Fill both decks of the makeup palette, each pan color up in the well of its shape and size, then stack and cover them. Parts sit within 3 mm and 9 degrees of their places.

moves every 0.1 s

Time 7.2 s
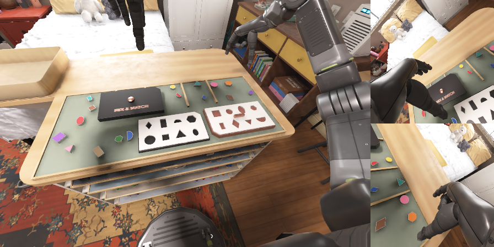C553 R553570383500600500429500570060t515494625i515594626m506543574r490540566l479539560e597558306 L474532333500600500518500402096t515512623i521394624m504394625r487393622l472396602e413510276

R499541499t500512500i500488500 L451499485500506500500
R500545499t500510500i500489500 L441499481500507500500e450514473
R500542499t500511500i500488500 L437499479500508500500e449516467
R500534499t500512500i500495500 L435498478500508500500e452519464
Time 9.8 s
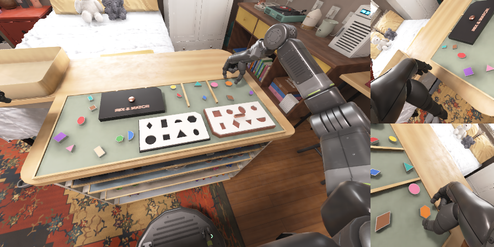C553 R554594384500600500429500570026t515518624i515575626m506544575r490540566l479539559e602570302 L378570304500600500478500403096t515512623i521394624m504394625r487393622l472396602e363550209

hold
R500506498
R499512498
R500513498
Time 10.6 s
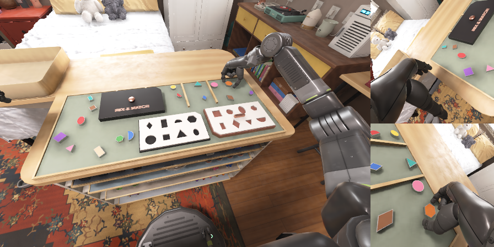C553 R554600384500600501429500570026t515518624i515575626m506544575r490540566l479539559e602573300 L378570304500600500478500403096t515512623i521394624m504394625r487393622l472396602e363550210

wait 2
R500498499t500505500i500494500
hold
R500499499t500505500i500494500
Rt500504500i500494500
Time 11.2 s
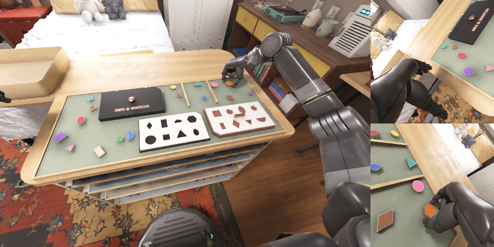C553 R554600384500600500429500570019t516523624i515570626m506543574r490540566l479539559e602573300 L378570304500600500478500403096t515512623i521394624m504394625r487393622l472396602e363550210

Rt500504500i500494500
Rt500504500i500498500
R501500499t500503499i501495498m500500499
Rt500507498i501491497m500500497r500500497l500500498
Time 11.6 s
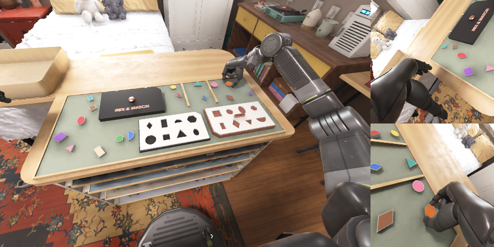C553 R554600384500600501429500570016t515524624i515567625m506544574r490540566l479539559e602573300 L378570304500600500478500403096t515512623i521394624m504394625r487393622l472396602e363550210

Rt500508498i501490497
R501497499m500500497r500500497l501500497
R500489498i501492498m500500497r500500497
R497481496500501500500m500500497r500500497l501500498
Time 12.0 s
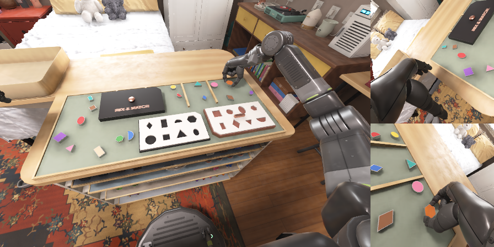C553 R554597383500600500429500570016t515524624i515566625m506544570r490540562l479539556e602572300 L378570304500600500478500403096t515512623i521394624m504394625r487393622l472396602e363550209

R489477486500504500500m500500497r500500497l500500498
R480479474500508500500
R471486463500511500500t501508498m500500497r500501497l500500498
R465493456500513500500e510500492
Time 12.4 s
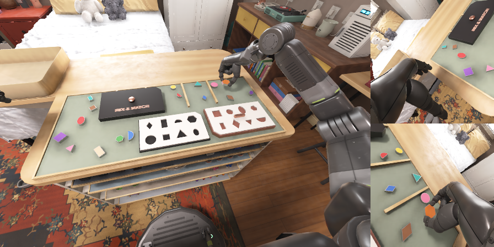C553 R544590372501600501438500579015t515524624i515566625m506544566r491540559l479539554e605571298 L378570304500600500478500403096t515512623i521394624m504394625r487393622l472396602e363550210

R462498453500514500500m500500497l500501498e506500495
R462499453500514501500
R462499452499514501500m500501498r499501499
R462500453499515501500
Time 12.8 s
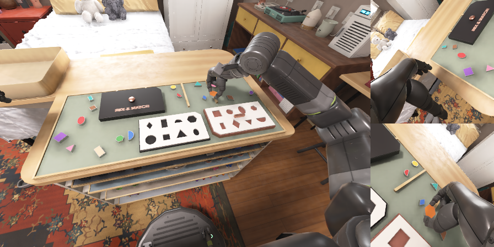C553 R528590352500600501456499590016t515524624i515566625m507544564r490541557l479540552e606572298 L378570304500600500478500403096t515512623i521394624m504394625r487393622l472396602e363550210

R462499453499515500500m500501499r500501499l500501499
R464499455499514500500
R467500458500512500500
R473501466500510500500r499501499l500501499e470498518
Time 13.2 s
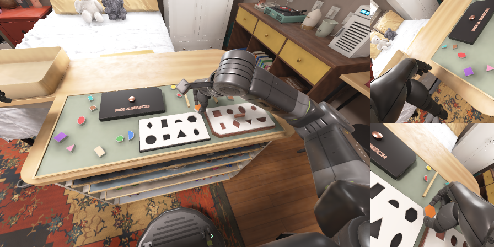C553 R513591334500600501474499597016t515524624i515566625m506545563r490542556l478541551e594575306 L378570305500600500478500403096t515512623i521394624m504394625r487393622l472396602e364550210

R482505477499507500500e481491513
R491509487499504500500e492490507
R497507494e498495502 L502498499
hold
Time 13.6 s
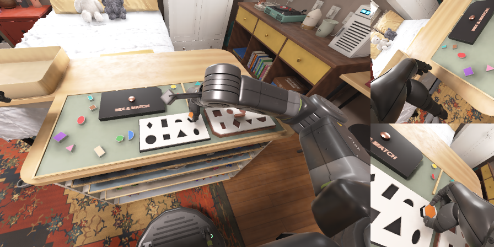C553 R509593329500600501479500598016t515524624i515566625m506545563r490542556l478542551e589572309 L378569304500600500478500403096t515512623i521394624m504394625r487393622l472396602e364550210

hold
R501500499500500500500
hold
hold
hold
